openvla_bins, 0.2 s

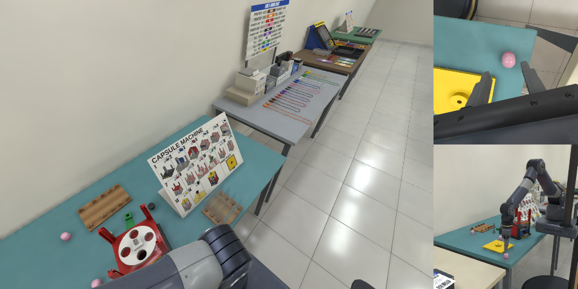R -437 649 373, 0 72 70, -29 67 -69, 50. Base. Camera 1560, 0 -72 -70

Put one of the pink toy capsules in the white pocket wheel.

126 141 136 129 127 127 116 128 128 128
